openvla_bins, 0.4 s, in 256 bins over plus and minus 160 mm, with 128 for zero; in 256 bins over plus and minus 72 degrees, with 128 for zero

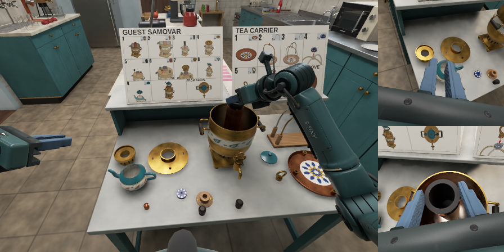R 161 -91 578, -32 4 95, 91 -27 32, 55. L -306 35 421, 36 -3 93, 90 28 -34, 14. Base. Camera 1346, 0 -76 -64

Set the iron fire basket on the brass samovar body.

128 134 134 127 128 128 107 128 128 128 128 128 128 32 128 128 128
